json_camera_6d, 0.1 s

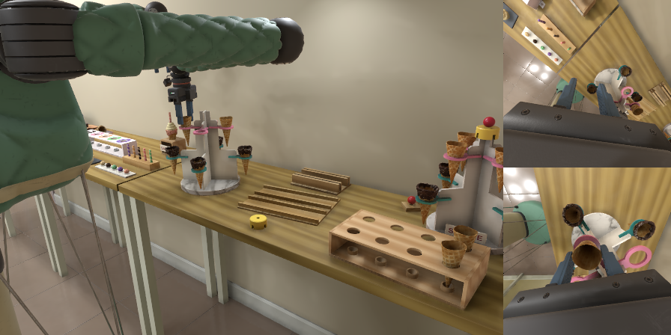R -244 -177 1427, 5 94 33, 47 -31 82, 49. L -357 -392 1545, 4 94 33, 99 1 -14, 39. Base. Camera 555, -4 -94 -33
{"right": {"position": [-0.244, -0.177, 1.427], "rotation": [-0.880, -0.115, 0.461, 0.473, -0.310, 0.825], "gripper": 0.049}, "left": {"position": [-0.357, -0.392, 1.545], "rotation": [0.139, -0.334, 0.932, 0.990, 0.010, -0.144], "gripper": 0.039}, "base": [0.000, 0.000, 0.000]}

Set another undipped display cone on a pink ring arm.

{"right": {"position": [-0.244, -0.175, 1.427], "rotation": [-0.880, -0.115, 0.461, 0.472, -0.310, 0.825], "gripper": 0.064}, "left": {"position": [-0.357, -0.392, 1.546], "rotation": [0.139, -0.333, 0.933, 0.990, 0.010, -0.144], "gripper": 0.039}, "base": [0.000, 0.000, 0.000]}
